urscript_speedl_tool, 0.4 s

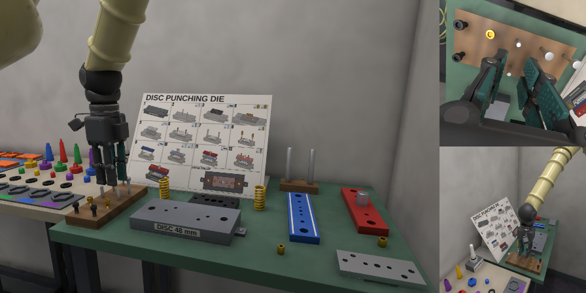R -263 228 624, 0 100 0, 29 0 96, 26. Base. Camera 1114, 0 24 97, 100 0 0

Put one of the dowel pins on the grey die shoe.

speedl(in_tool([0.001, -0.003, 0.062, 0.01, 0.02, 0.00]), a=5)
rq_move(196)
set_base([0.000, 0.000, 0.000])
